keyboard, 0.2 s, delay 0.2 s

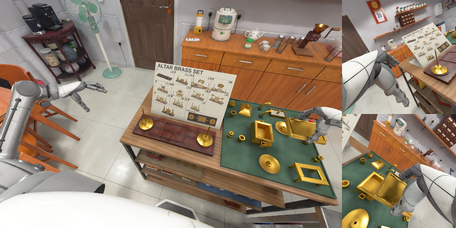R 531 452 292, 1 100 3, 31 -3 95, 84, tips 10 -1 134, 26 100 135, 7 100 135, -11 47 60. L -374 474 475, 44 89 12, -55 37 -75, 104, tips 9 10 133, 25 -112 135, 6 -113 135, -11 -113 131. Base. Camera 651, 0 77 63, 100 0 0

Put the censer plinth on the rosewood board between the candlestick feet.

R> a47 f1 w9 x15
